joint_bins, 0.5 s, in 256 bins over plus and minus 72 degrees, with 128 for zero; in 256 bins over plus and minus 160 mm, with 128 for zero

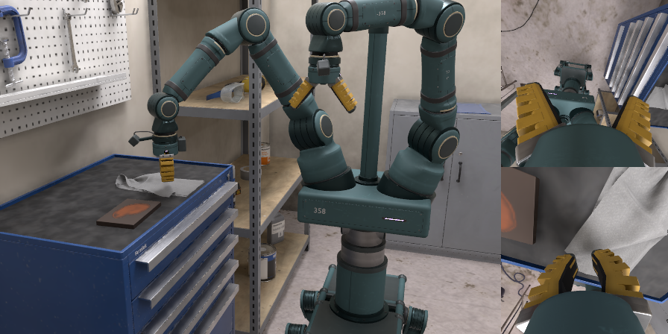R joints 17 13 -30 108 -12 47 20, 358 -527 166, -2 -1 -100, -85 -52 3, 24. L joints -42 28 0 82 -15 84 45, 458 -74 394, 0 0 -100, 0 -100 0, 87. Torso joints 112. Camera 1574 128 604, -91 -30 -29, -32 95 0

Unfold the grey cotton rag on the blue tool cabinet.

124 138 125 129 120 123 142 64 128 128 128 128 128 128 128 254 128
